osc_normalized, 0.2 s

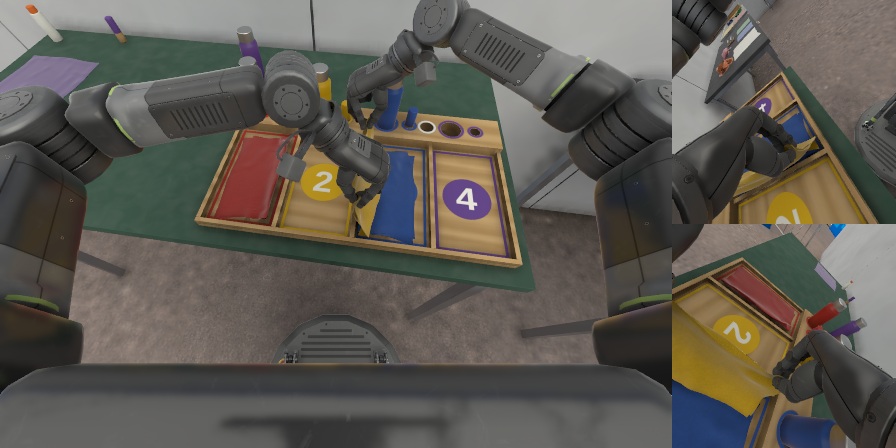R 569 -60 913, 0 0 -100, 15 99 0, 0, tips 16 32 124, 23 44 124, 6 43 123, -10 43 56, -22 42 51. L 368 -47 915, 0 0 -100, 15 99 0, 0, tips 19 -35 123, 26 -47 125, 6 -43 123, -10 -43 56, -22 -42 51. Base. Head 0 57. Camera 104 0 1313, 46 0 -89, 0 -100 0

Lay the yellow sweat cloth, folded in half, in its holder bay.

[0.016, 0.075, -0.038, 0.000, 0.000, 0.000, 1.00, 0.000, 0.000, 0.000, 0.000, 0.000, 0.000, 0.000, 0.000, 0.000, 0.000, 0.000, 0.000, 0.000, 0.000, 0.000, 0.009, 0.076, -0.033, 0.000, 0.000, 0.000, 1.00, 0.000, 0.000, 0.000, 0.000, 0.000, 0.000, 0.000, 0.000, 0.000, 0.000, 0.000, 0.000, 0.000, 0.000, 0.000, 0.000, 0.000, 0.000, 0.000, 0.000]
